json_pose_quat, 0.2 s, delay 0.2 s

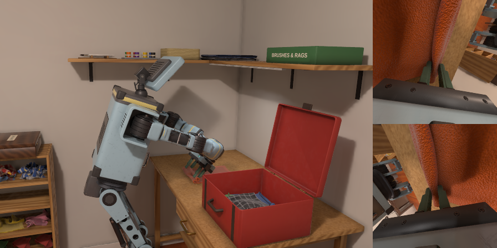R 414 24 28, -63 0 -77, 77 -1 -63, 17. L 414 204 26, -63 0 -77, -77 0 63, 19. Base. Camera -177 -1782 767, 27 94 -21, 96 -27 2
{"right": {"position": [0.414, 0.024, 0.028], "rotation": [0.235, -0.669, -0.663, 0.241], "gripper": 0.017}, "left": {"position": [0.414, 0.204, 0.026], "rotation": [0.238, 0.666, -0.666, -0.239], "gripper": 0.019}, "base": [0.000, 0.000, 0.000]}

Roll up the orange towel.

{"right": {"position": [0.417, 0.023, 0.029], "rotation": [0.193, -0.683, -0.676, 0.198], "gripper": 0.025}, "left": {"position": [0.418, 0.204, 0.027], "rotation": [0.195, 0.679, -0.680, -0.193], "gripper": 0.025}}
